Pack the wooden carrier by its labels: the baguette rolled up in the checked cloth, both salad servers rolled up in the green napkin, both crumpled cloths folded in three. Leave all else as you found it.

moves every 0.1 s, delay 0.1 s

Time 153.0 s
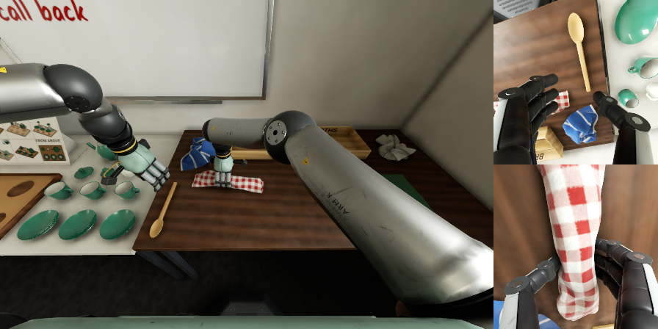C546 R479647369500600495489495401043t500471644i523531646m500531646r477530646e523547312 L425605335500600509406497534049t500534645i523467646m500467646r477467646e375519276 E500546

R502492499
R502491499e498502499
R503490499501500500500e500502501
R503489500502500500500r500494499e502498502
R504488501503500500500e504494501
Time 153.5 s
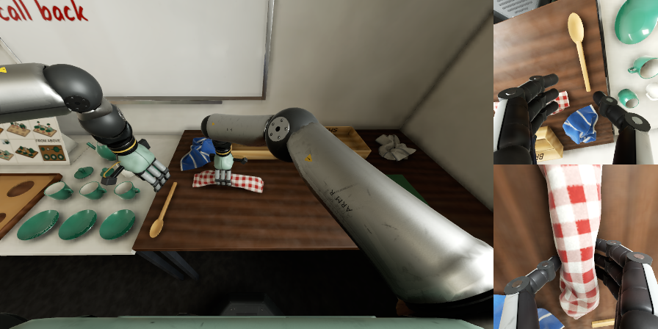C546 R480644369500600496489496401043t500471644i523531646m500531646r477530646e524545312 L425605335500600509406497534049t500534645i523467646m500467646r477467646e375519276 E500546

R505486501503500500500e505492501
R506485501503500500500m500494499e505494501
R507483502503500500500e508496503
R508483502503500500500e507496502
R509483503502500499500e506497502
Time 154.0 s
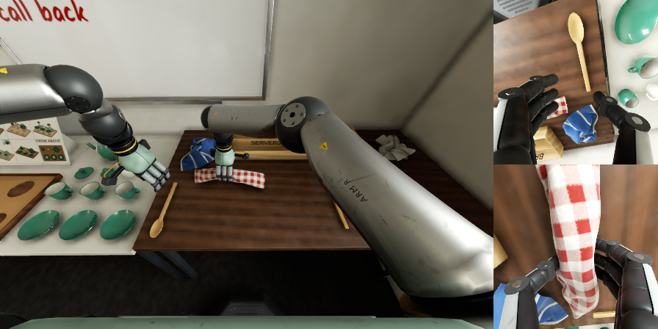C546 R482637371500600501489501401042t500470644i523531646m500531646r477530646e529541314 L425605335500600509406497534049t500534645i523467646m500467646r477467646e375520276 E500546

R506489501
hold
hold
R501499498501500500500
hold
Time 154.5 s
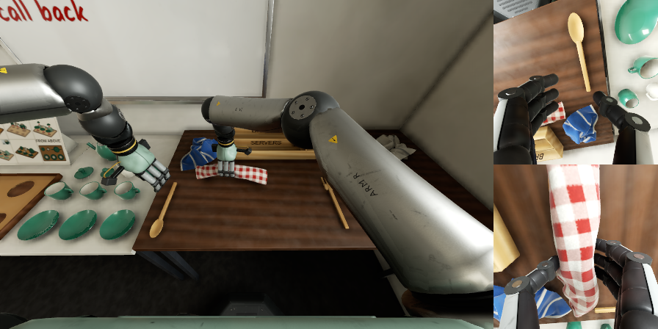C546 R484633372501600503490503401042t500470644i523531646m500530646r477530646e531539314 L425605335500600509406497534049t500534645i523467646m500467646r477467646e375520276 E500546

hold
hold
hold
hold
hold
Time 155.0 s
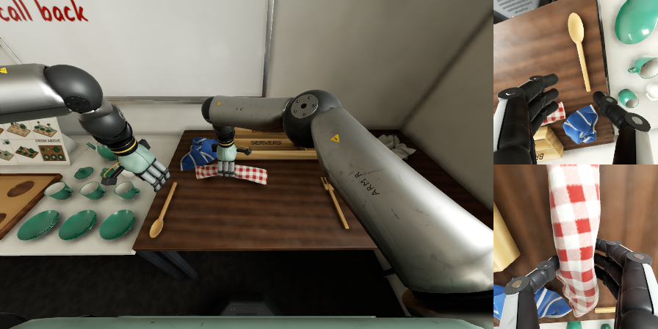C546 R484633372501600504490504401042t500470644i523531646m500530646r477530646e531539314 L425605335500600509406497534049t500534645i523467646m500467646r477467646e375520276 E500546

Rm500494499
hold
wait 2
R511496502502499500500
R520493505503499500500
R523492506504499500500
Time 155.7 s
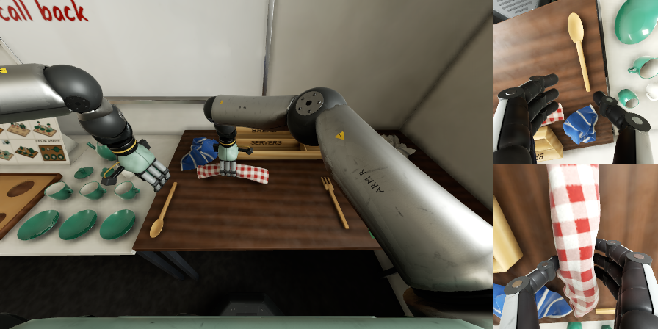C546 R487632374501600505490506401042t500470644i523531646m500530646r477530646e533538315 L425605335500600509406497534049t500534645i523467646m500467646r477467646e375520276 E500546

R523492506504498500500
R523492506504498500500
R522492506504499500500
R522492506504499500500
R523492506504499500500
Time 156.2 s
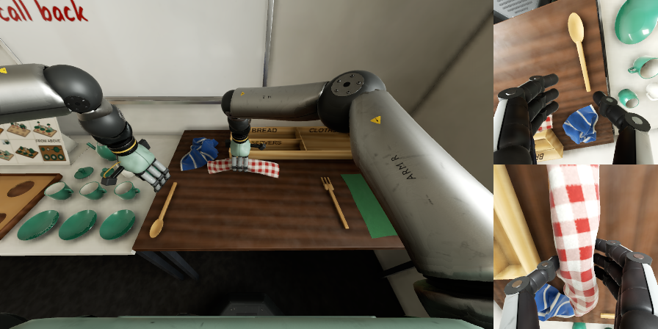C546 R498628378501599513493513401042t500470644i523531646m500530646r477530646e546532317 L425605335500600509406497534049t500534645i523467646m500467646r477467646e375520276 E500546

R524492507505499500500
R523492506505498500500i500494499m500494499
R522492506504498500500
R522492507504499500500t500510497
R522492507504499500500
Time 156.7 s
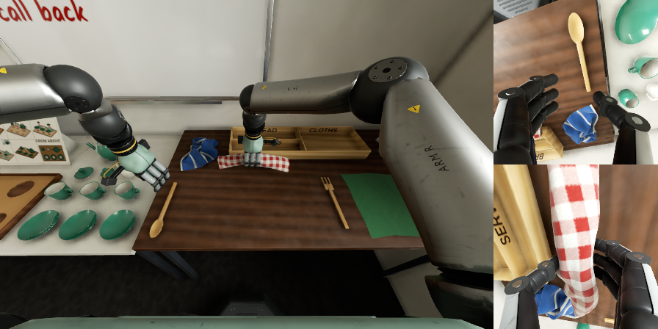C546 R510624382500598521496521402041t500471644i523530646m500530646r477530646e558528317 L425605335500600509406497534049t500534645i523467646m500467646r477467646e374520276 E500546

R523492506504499499500
R524492506504499499500
R522492506504498500500t500510498e516493496
R522492507504498500500e516494496
R523492507505499500500e516494496
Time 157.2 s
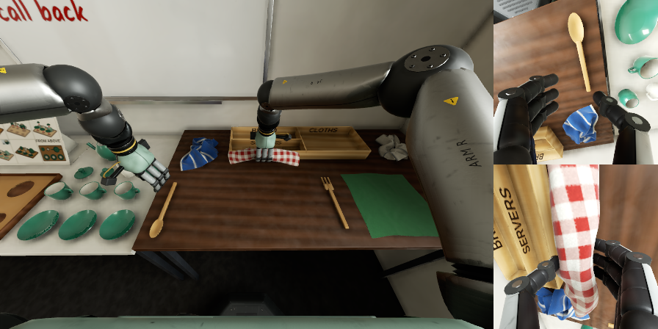C546 R521620386500596528499528404041t500471644i523530646m500530646r477530646e569524316 L425605335500600509406497534049t500534645i523467646m500467646r477467646e374520276 E500546

R522492507505499500500e517496496
R521493505504499500500m500494499r500494499e516497496
R513495503
Rt500511497
R501499499
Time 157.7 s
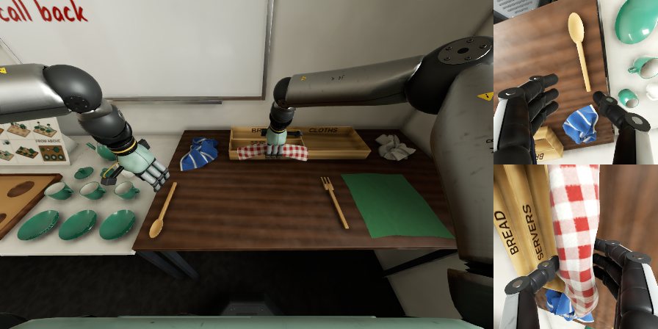C546 R530618390500594534500534406041t500471645i523530646m500530646r477530646e577521313 L424605335500600509406497534049t500534645i523467646m500467646r477467646e374520276 E500546

hold
hold
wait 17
B501500500
B503500500
B505500500
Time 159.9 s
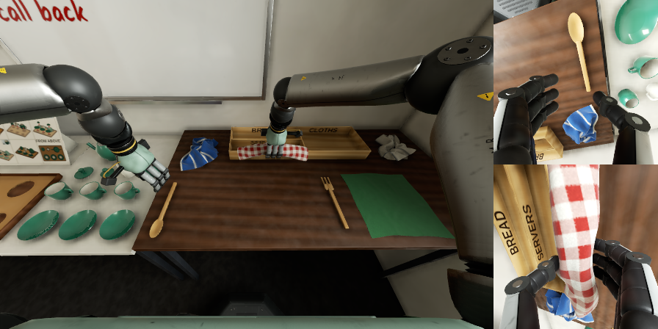C546 R530618390500594534500534406041t500471645i523530646m500530646r477530646e577521313 L425605335500600509406497534049t500534645i523467646m500467646r477467646e374520276 E500546

B506500500
B507500500
B508500500
B509500500
B510500500
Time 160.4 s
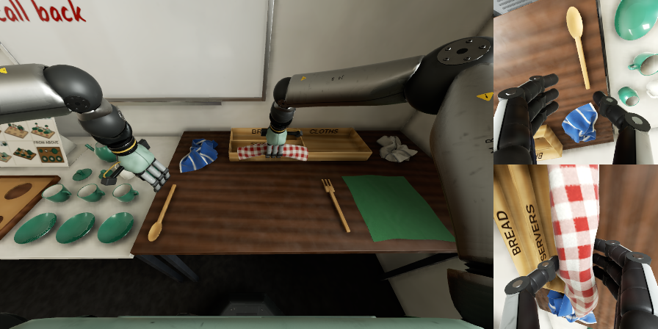C546 R530618390500594534500534406041t500471645i523530646m500530646r477530646e577521313 L425605335500600509406497534049t500534645i523467646m500467646r477467646e374520276 E500546

B510500500
B511500500
B510500500
B510500500
B509500500
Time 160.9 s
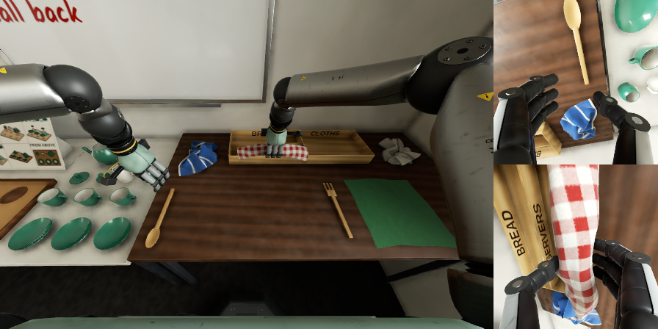C546 R530618390500594534500534406041t500471645i523530646m500530646r477530646e577521313 L425605335500600509406497534049t500534645i523467646m500467646r477467646e374520276 E500546

B508500500
B506500500
B505500500
B503500500
B502500500
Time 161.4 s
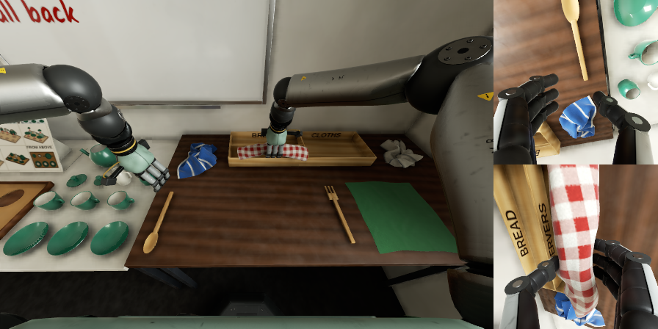C546 R530618389500594534500534406041t500471645i523530646m500530646r477530646e577521313 L425605335500600509406497534049t500534645i523467646m500467646r477467646e374520276 E500546

hold
B502500500
B503500500
B505500500
B506500500
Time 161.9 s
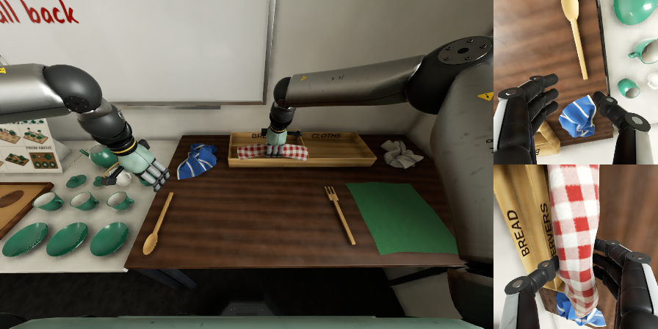C546 R530618390500594534500534406041t500471645i523530646m500530646r477530646e577521314 L425605335500600509406497534049t500534645i523467646m500467646r477467646e374520276 E500546

B507500500
B509500500
B510500500
B510500500
B510500500
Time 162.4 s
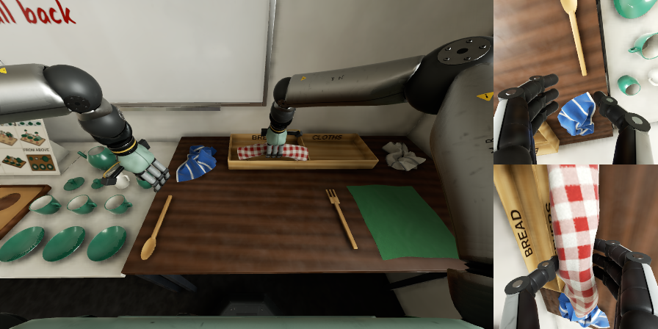C546 R530618390500594534500534406041t500471645i523530646m500530646r477530646e577521314 L425605335500600509406497534049t500534645i523467646m500467646r477467646e374520276 E500546

B510500500
B510500500
B509500500
B509500500
B507500500
